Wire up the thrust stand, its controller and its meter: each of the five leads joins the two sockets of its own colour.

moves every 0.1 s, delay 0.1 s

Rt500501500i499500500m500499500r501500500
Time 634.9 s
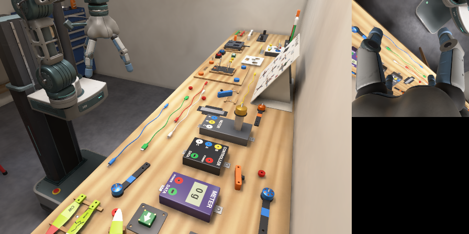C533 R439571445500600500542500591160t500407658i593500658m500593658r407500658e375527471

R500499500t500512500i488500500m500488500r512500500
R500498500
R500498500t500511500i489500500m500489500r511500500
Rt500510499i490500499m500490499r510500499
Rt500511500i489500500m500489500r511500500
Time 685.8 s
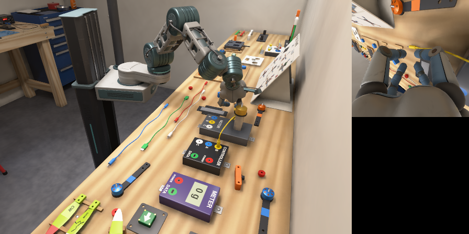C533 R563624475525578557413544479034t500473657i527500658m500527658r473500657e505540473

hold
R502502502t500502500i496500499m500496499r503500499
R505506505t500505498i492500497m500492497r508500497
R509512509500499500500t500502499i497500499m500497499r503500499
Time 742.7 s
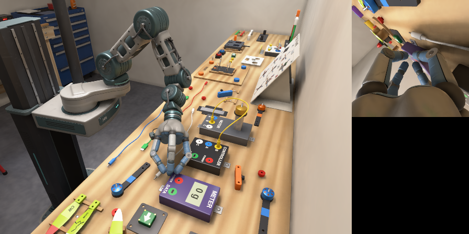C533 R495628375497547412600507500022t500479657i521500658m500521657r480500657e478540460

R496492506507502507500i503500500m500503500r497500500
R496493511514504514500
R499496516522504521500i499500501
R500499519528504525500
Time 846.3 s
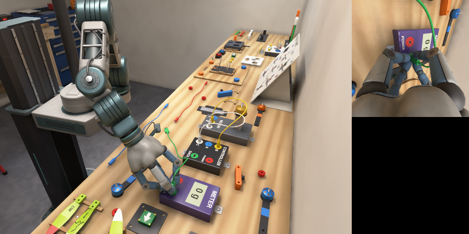C533 R494627359554582479525461412015t500487654i522500658m500521657r492500652e443529424

R499502499
R499503500500500499500
R500503500
R500503500
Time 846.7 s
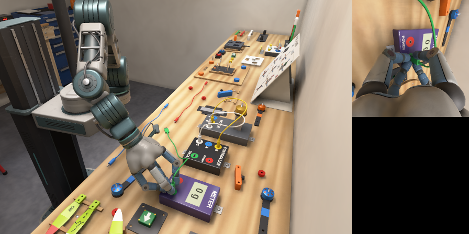C533 R494627359556580479525460412015t500487654i522500658m500521657r492500652e442530423

R500504500t500497502i493500497m500493498r494500503
Rt500496502i494500498m500494498r493500504
Rt500499501i489500496m500489496r498500502
Rt500502499i484500493m500484493r505500498
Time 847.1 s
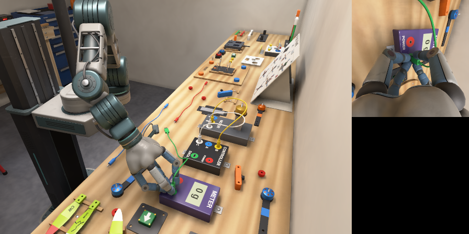C533 R494627359556580479525460412016t500487654i522500658m500522658r488500654e442530423

hold
Rr505500497
hold
R500503500m500485493
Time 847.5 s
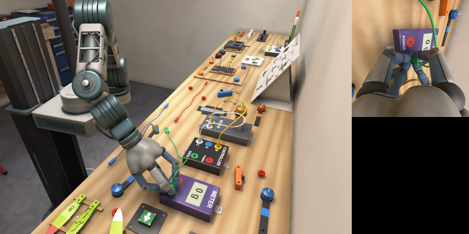C533 R494628359556580479525460412014t500488654i522500658m500521658r491500653e442530423

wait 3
Rt500496502i492500496m500492497r497500501
Rt500495503i494500498m500494498r495500503
Rr495500502
Rt500499501i488500495m500489495r501500499
Rt500502499i483500492m500484492r506500496
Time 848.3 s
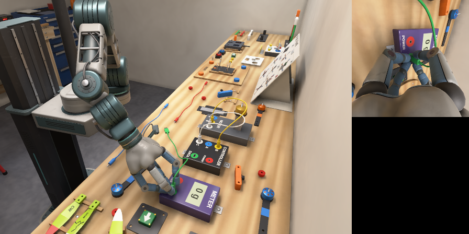C533 R494627359556580479525460412015t500487654i523500658m500522658r488500654e442530423

Rr506500497
R500503500501500502500
R500502500502500504500m500485493
R500501500503500507500
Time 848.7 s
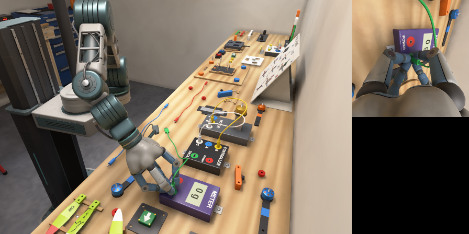C533 R494628359555581480526461412013t500488654i522500658m500521657r490500653e443530423

R500500500504500509500
R501499500505500511500
R501499500506500512500
R501499500505500512500
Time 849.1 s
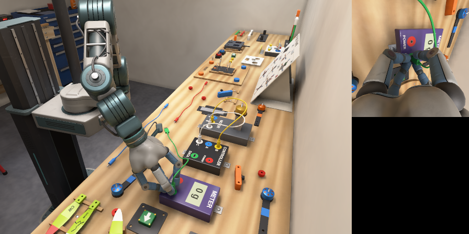C533 R494627359545588484530468410014t500488654i522500658m500521657r490500653e445529424

R501499500505500511500
R500499500505501511500
R500499500505501511500
R500500501504500509500
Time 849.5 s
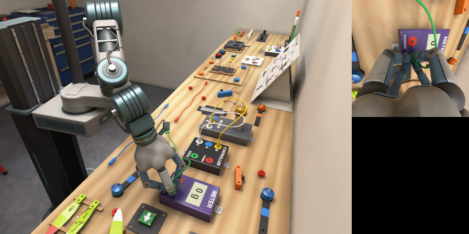C533 R494626359529595492534482408014t500488654i522500658m500521657r490500653e451531422

R500500500503500506500
hold
R500501501
R499501501500500501500
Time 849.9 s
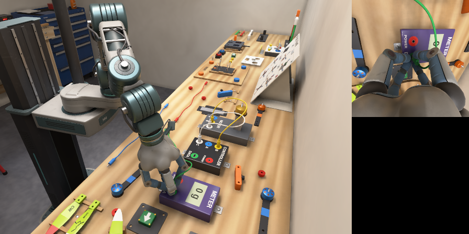C533 R494626359522597495535487407014t500488654i522500658m500521657r490500653e452531421

hold
hold
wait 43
Rt500504498i480500490m500481490r508500495
Rt500513492i466500479m500467480r521500486
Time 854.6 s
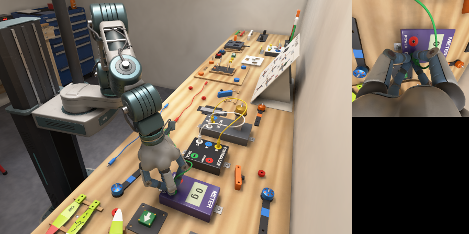C533 R494626359521598495535487407014t500488654i522500658m500521657r490500653e453531421

Rt500522484i453500463m500455464r533500471
Rt500522484i453500462m500454463r533500471
Ri453500462
Rr531500473
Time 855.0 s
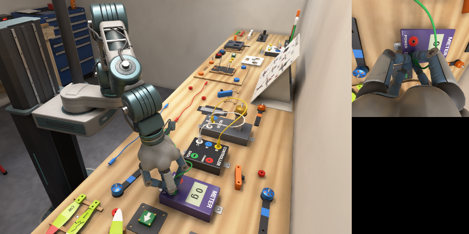C533 R494626359522598495535487407010t500490652i521500658m500519657r494500651e453531421

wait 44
R498502501
hold
hold
R498502501
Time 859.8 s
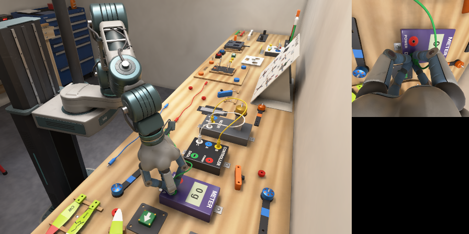C533 R494626359522597495535487407010t500490652i521500658m500519657r494500651e453531421

hold
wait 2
R498503501
R498504501
R498506501
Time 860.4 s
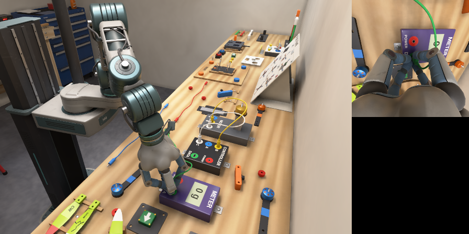C533 R494626359522597494535487407010t500490652i521500658m500519657r494500651e453531421

R498508501
R498509502
R498510502
R498511502
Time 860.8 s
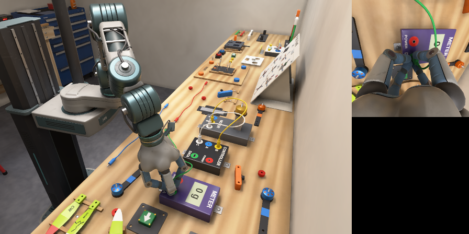C533 R494627359522597494535486407010t500490652i521500658m500519657r494500651e453532420

R498510501
R498511501
R498513501
R498514501
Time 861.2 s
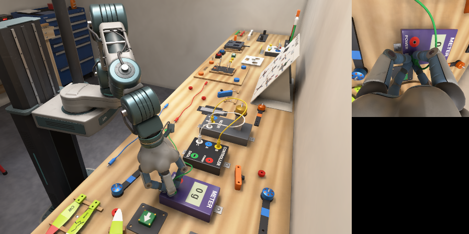C533 R494628359523597494535486408010t500490652i521500657m500519657r494500651e453532420

R498514502
R498514502
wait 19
R498513501
R498511501t500517489i458500470m500461472r525500480
R498508501t500512493i465500478m500467479r519500487
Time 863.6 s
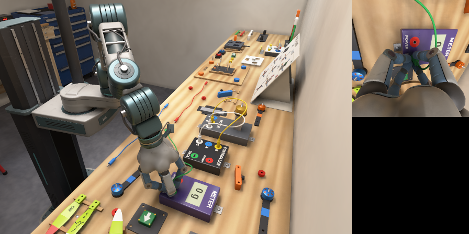C533 R494628359523597493535485408009t500490652i521500657m500518656r494500651e453532420

R498506501t500507496i472500484m500475485r512500492
R499504501t500502500i481500491m500483492r504500498
R499503501t500500501i484500493m500487494r501500499
Rt500501500m500486494
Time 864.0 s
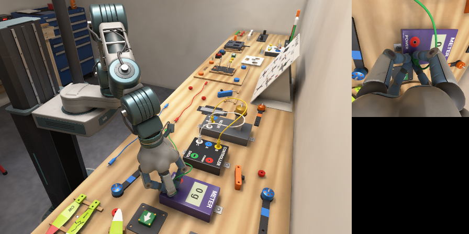C533 R494628359522597494535486407012t500489653i522500658m500519657r493500652e453532420

hold
Rt500502499m500485493r504500498
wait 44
Rt500501500i485500493m500487494r501500499
Rt500495501i492500496m500494497r494500502
Rt500490503i499500499m500502500r487500504
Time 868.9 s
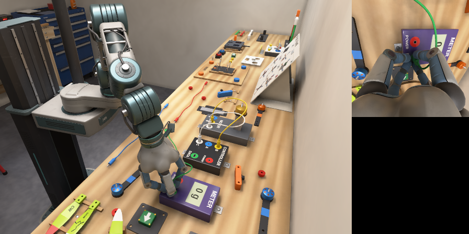C533 R494628359522597495535487407013t500488654i522500658m500520657r491500653e453532420

Rt500488503i501500499m500504500r486500504
Rt500488504i501500499r487500504
Rt500487504m500503500r487500504
Rt500487505r486500505
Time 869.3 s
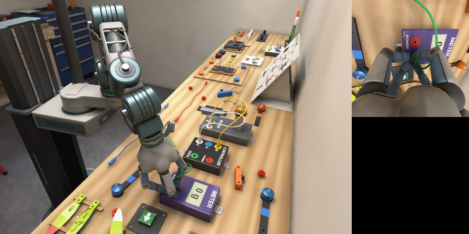C533 R494628359521598495535487407022t500483654i525500658m500524657r485500654e453532420

Rt500487505m500501500r486500505
R499505501t500487505m500499500r485500505
R500503501t500486505m500499500r485500505
R500501501i498500499r485500505
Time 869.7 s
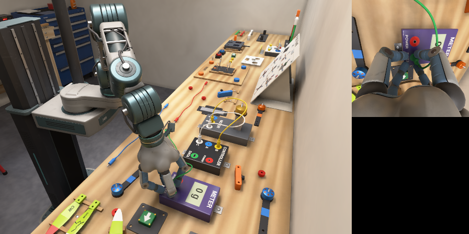C533 R494627359521598495535487407027t500479656i525500658m500525657r480500655e453532420

R502498500t500491503
R502495500t500505499i494500498m500495498r502500500
R502492499t500515494i488500495m500488495r513500495
R502492499t500523489i477500488m500476487r529500486
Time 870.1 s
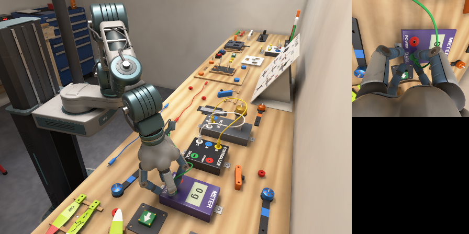C533 R494626359521598495535488407034t500471659i523500657m500524657r471500659e453531421

R501493499t500528484i463500475m500462475r540500474
Rt500526483i457500466m500456466r537500470
Rt500517489i465500473m500465473r525500480
Rt500517489i466500472m500466472r524500480
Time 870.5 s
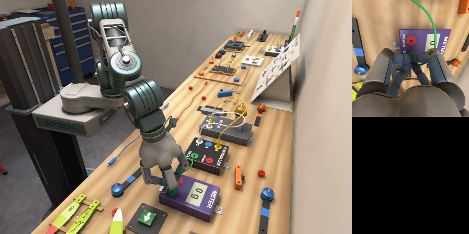C533 R495623358521598495535487407004t500489650i513500653m500513653r494500648e453531421

Rt500518489i466500472m500466472r525500480
hold
R496502502i465500472
R496504502t500518488
R496507502i465500471m500465471
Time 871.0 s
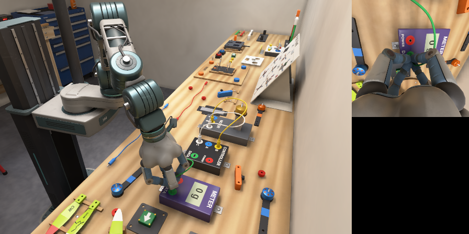C533 R496623358522597494535486407003t500490651i512500653m500512653r495500648e453531421

R496511502r526500479
R497515502
R497518502m500466472
R497520503
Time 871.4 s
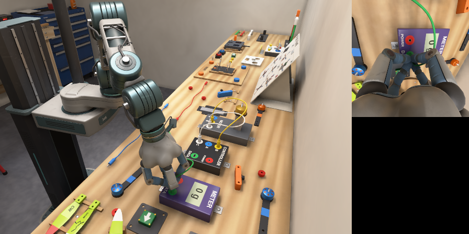C533 R496623358523597493535484408003t500490651i512500653m500511652r495500648e453531421

R496518503
R496513503r525500479
R495510503
R495507503
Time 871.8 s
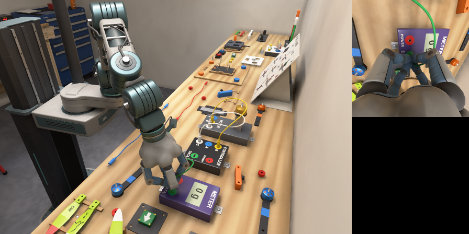C533 R496623358523597493535485408003t500490651i512500653m500511652r495500648e453531421

R495506503
hold
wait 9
R496508502
R496510502
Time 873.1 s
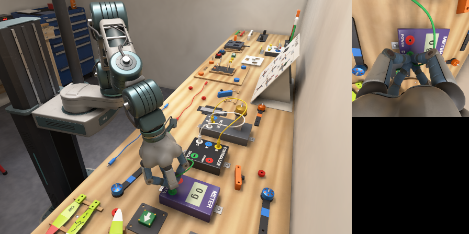C533 R496623358522597493535485408003t500490651i512500653m500511652r495500649e453531421

R496513502
R496517502
R496520503
R496523503
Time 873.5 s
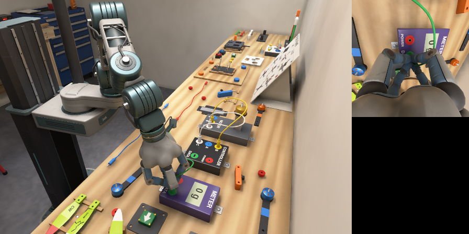C533 R496623358523597492535484408002t500490651i512500653m500511652r495500648e453531421

hold
R496522503
R495517502
R495512502
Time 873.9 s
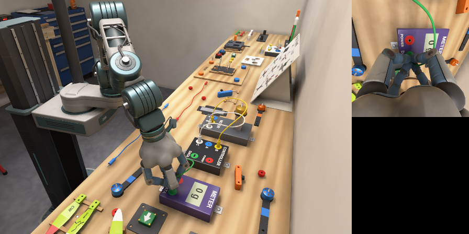C533 R496623358524597492535484408002t500490651i512500653m500511652r495500648e453531421

R495508502
R495506502
hold
R496506503
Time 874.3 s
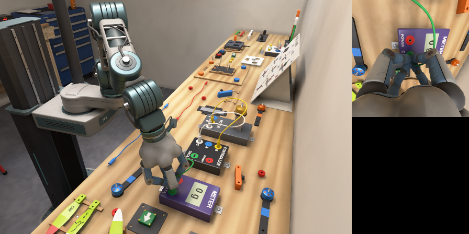C533 R496623358522597493535486408003t500490651i512500653m500511652r495500649e452531421

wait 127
Ri466500472m500467473r525500480
R496505503t500511494i475500483m500477484r515500490
R496504503t500497502i495500498m500496498r497500503
R496503502t500489506i509500504m500510504r484500508
R495502503t500489506i511500505m500512505r482500509
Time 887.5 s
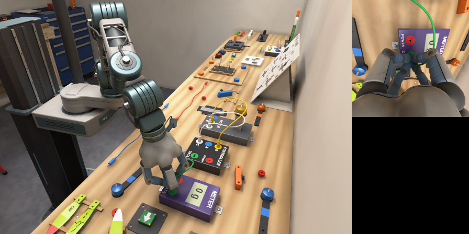C533 R495623358522597494535486407009t500486654i514500654m500513653r492500651e452531421

R494500503i511500505m500513505r484500507
R493494504i509500504m500510505r493500503
R490487506i505500502m500504502
R486480510501500500500i500500499m500499500
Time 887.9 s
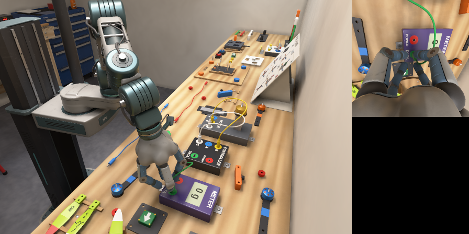C533 R492621360521598495535488407028t500478658i525500659m500525659r477500658e451530422

R484476516503502501500t500494500i503500499m500502499r495500500
R487478526509508502500t500493500i504500499m500504499r494500500
R494482535515513504500
R500488541519517506500
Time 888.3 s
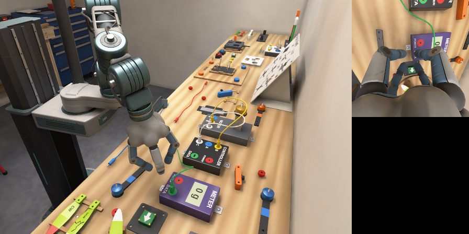C533 R487611371519598504525499403038t500472658i528500658m500528658r472500658e447524430

R504494545522520507500
R505498547523521509500
R504502547523521511500
R505505547523520513500
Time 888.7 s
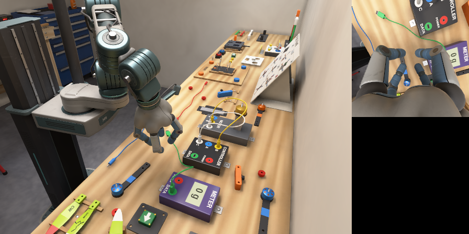C533 R488609392511595530493531405040t500471658i529500658m500529658r471500658e448525427

R505508547522519515500
R503514546521519517500
R501519544521518517500
R499526540520517518500
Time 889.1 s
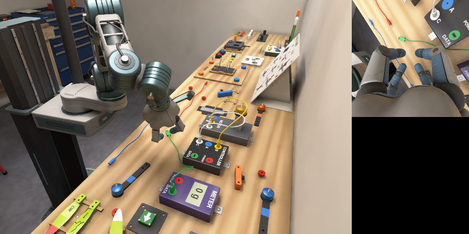C533 R490613410503585553462550422040t500471658i529500658m500529658r471500658e450527421

R497532534519516519500
R497528525514512516500
R497520516509508511500
R498510508505504506500
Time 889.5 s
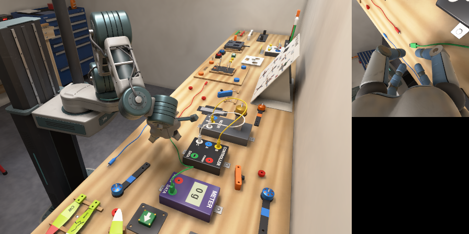C533 R488625424496569572434552446040t500471658i529500658m500529658r471500658e457536409

hold
R500501500
hold
hold
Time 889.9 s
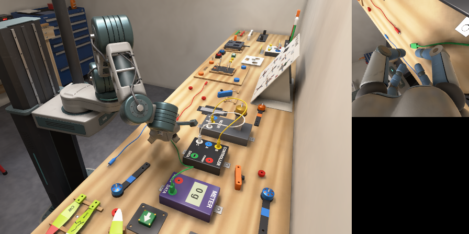C533 R488626425495568574433552448040t500471658i529500658m500529658r471500658e457537408

R504503505500495500500t500502499i498500499m500498499r502500499
R507506511499490500500t500505498i493500497m500493497r507500497
R511511517499486500500t500501500i498500500m500498500r501500500
R511514520499484500500t500503499i495500498m500495498r505500498
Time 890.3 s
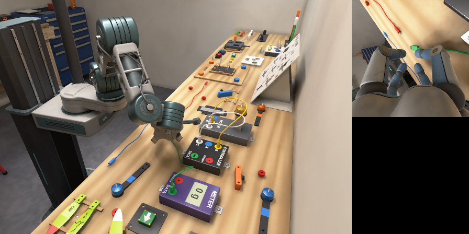C533 R490628428488568572438552441034t500474657i526500656m500526656r474500656e460538409

R507514518500488500500t500504499i494500498m500494498r506500498
R502511513500494500500t500499501i502500501m500502501r498500501
R499508506
R499507502t500502501i500500502m500500502r500500502e501502507
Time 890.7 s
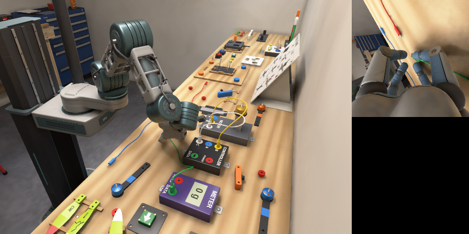C533 R492634435477568570448552432032t500474657i525500657m500525657r475500656e468541414

R499505501m500497501e501503505
R500504501t500505500i503500501m500502501e501502501
R501504501500500500500t500505500i504500501m500504501r505500500
Rt500505500r505500500
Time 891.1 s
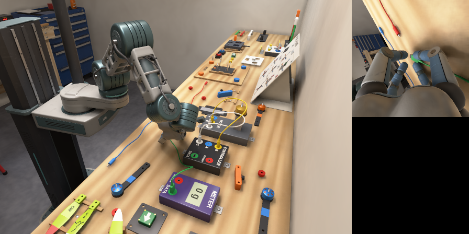C533 R491635435477568570448552432025t500479658i522500656m500522656r478500657e469542415

hold
Rt500501499i499500500m500498500r503500498
Rt500503498i495500499m500494499r505500497
Rr505500497
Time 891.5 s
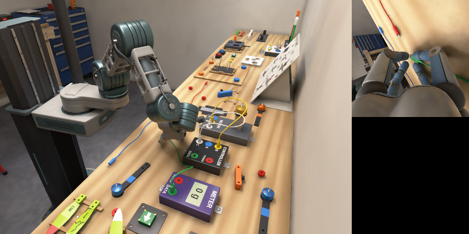C533 R492635435477568569448552432020t500483657i522500655m500522656r483500656e469542415

hold
Rt500501499m500495498
Ri495500498
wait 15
R501499500
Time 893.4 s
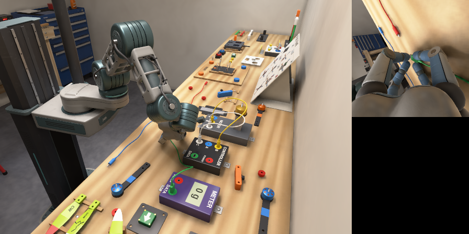C533 R492635435477568569448552432017t500485655i522500655m500521656r486500654e469542415

R500495500
R499490497499502500500
R497485493498506500500i495500498
R495485485496513500500
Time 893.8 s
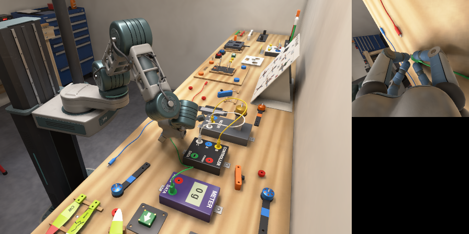C533 R491631433480570569445550433018t500485655i522500656m500522656r486500654e466539416

R493487478494519501500
R493489473493523501500
R495491471493524500500
R496493471494525500500
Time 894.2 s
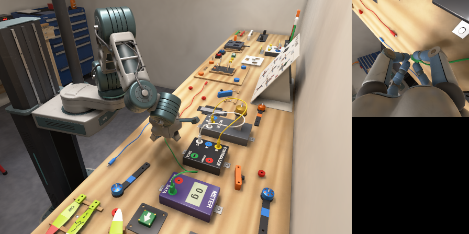C533 R489626424499575566428545447018t500485655i522500656m500522656r486500654e458533416

R497493471496525500500
R499494471497525499500
R502495471498526498500
R505496472499526498500
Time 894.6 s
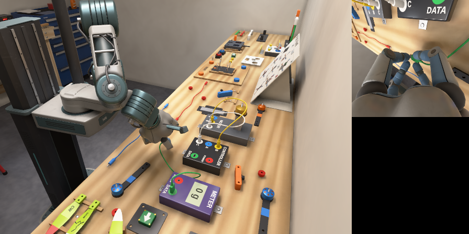C533 R490624409526579555412543480018t500485655i522500656m500522656r486500654e446529416

R508497472500525497500
R513498474501525496500
R516499477502526496500
R520498483504525495500
